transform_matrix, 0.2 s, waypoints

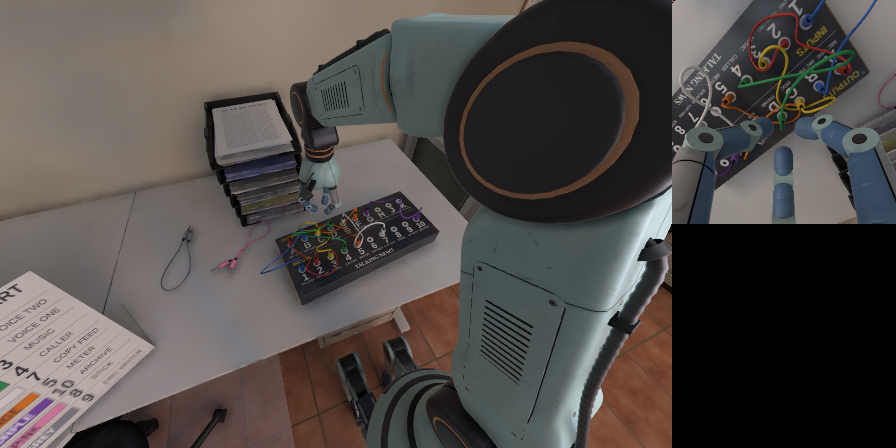R 441 83 964, -3 2 -100, 91 42 -2, 23, tips 0 -19 147, 17 10 146, -17 9 147. Base. Camera 54 185 1393, 58 -21 -79, -34 -94 0
matrix: -0.423 0.905 -0.030 0.441 0.905 0.424 0.021 0.083 0.032 -0.018 -0.999 0.964; gripper: 0.023; thumb: 0.000 -0.019 0.147; index: 0.017 0.010 0.146; middle: -0.017 0.009 0.147
base: 0.000 0.000 0.000

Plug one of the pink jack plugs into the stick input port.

matrix: -0.148 0.988 -0.041 0.448 0.987 0.150 0.049 0.121 0.054 -0.034 -0.998 0.957
